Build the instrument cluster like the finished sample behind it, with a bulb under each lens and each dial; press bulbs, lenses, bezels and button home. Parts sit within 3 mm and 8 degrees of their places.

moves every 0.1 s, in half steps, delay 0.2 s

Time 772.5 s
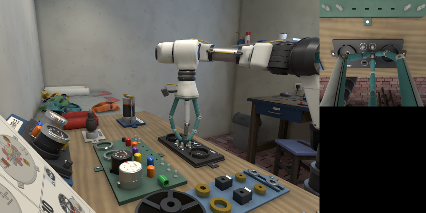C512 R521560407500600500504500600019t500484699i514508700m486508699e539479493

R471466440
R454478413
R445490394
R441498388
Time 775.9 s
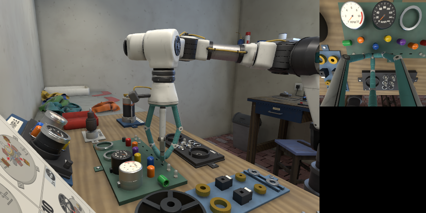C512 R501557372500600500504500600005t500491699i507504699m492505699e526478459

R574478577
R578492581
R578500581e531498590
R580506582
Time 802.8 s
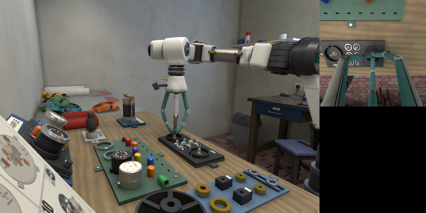C512 R513557418500600500504500600005t500491699i508504700m493505699e545481501

Rt500504500i496498500m504498500
R501506498t500502500i497499499m503498499
R501516498t500505498i493496497m507496497
R502532501i492496497m508495497
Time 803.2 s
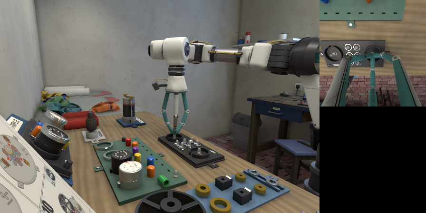C512 R513557418500600500504500600000t500494700i506503701m495503701e545481501

R502540501t500507497i491495496m509495496e501508503
R502542501i491495497e501508503
R502534501t500506498e500506500
R502512501e501508503
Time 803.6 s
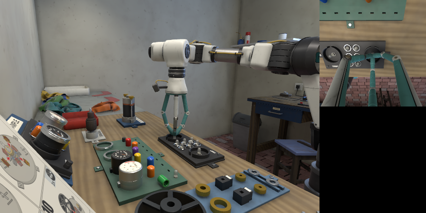C512 R513559418499600500504500600000t500495699i505503698m495503699e545481501

R502492501e504500506
R502482496
R505478489
R507482464
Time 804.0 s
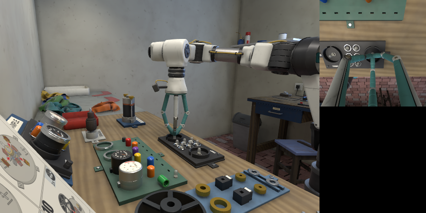C512 R513558418499600500504500600000t500495699i505503699m495503699e545481501

R510488441m509495497
R510496421
R510500420
R508510440
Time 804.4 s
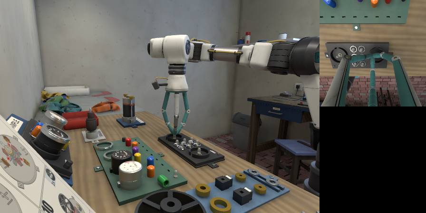C512 R513556410500600500504500600000t500494699i505503700m495503700e540479494

R505520467
R504518491t500505499i493496497m507496497
hold
R503498499t500506498i491495497m509495497
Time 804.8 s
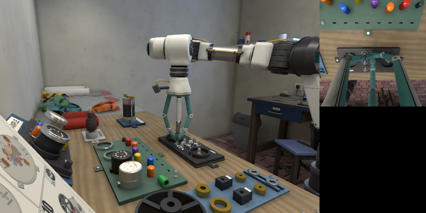C512 R514558403500600500504500600000t500494699i505503700m495503700e537479488

hold
hold
hold
hold
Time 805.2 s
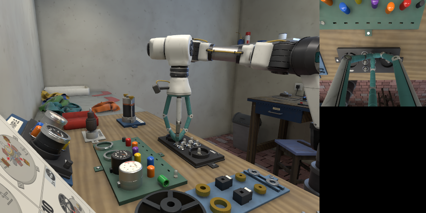C512 R514558403500600500504500600000t500495699i505503700m495503700e536479488

R502506501
R503514503
R504530502
R502544501
